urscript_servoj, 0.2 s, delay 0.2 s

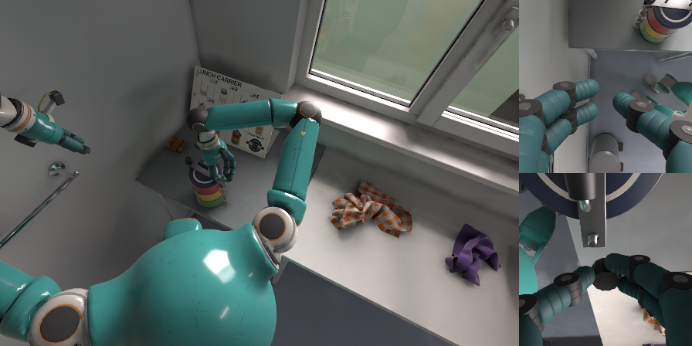R joints 101 67 -76 119 116 -101 128, 317 -200 232, -25 -18 -95, 60 -80 -1, 13, tips 0 -18 145, 12 8 145, -12 18 147. L joints 117 69 -55 101 119 -102 108, 385 139 474, 22 -23 -95, -78 -62 -3, 12, tips 0 15 145, 12 -14 147, -12 -14 147. Torso joints 484. Base. Camera -151 -88 997, 47 -24 -85, -41 -91 4
servoj([1.7601, 1.1661, -1.3251, 2.0834, 2.0322, -1.7599, 2.2347]) # right
rq_move(229) # right
set_thumb([0.000, -0.018, 0.145]) # right
set_index([0.012, 0.008, 0.145]) # right
set_middle([-0.012, 0.018, 0.147]) # right
servoj([2.0501, 1.2023, -0.9613, 1.7690, 2.0703, -1.7724, 1.8829]) # left
rq_move(231) # left
set_thumb([0.000, 0.015, 0.145]) # left
set_index([0.012, -0.014, 0.147]) # left
set_middle([-0.012, -0.014, 0.147]) # left
set_torso([0.484])
set_base([0.000, 0.000, 0.0000])

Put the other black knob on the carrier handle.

servoj([1.7731, 1.1363, -1.3269, 2.0751, 2.0518, -1.7560, 2.2947]) # right
rq_move(255) # right
set_thumb([0.000, -0.007, 0.141]) # right
set_index([0.012, 0.005, 0.144]) # right
set_middle([-0.012, 0.004, 0.142]) # right
servoj([2.0483, 1.2025, -0.9616, 1.7691, 2.0702, -1.7711, 1.8820]) # left
set_base([0.000, 0.000, 0.0002])
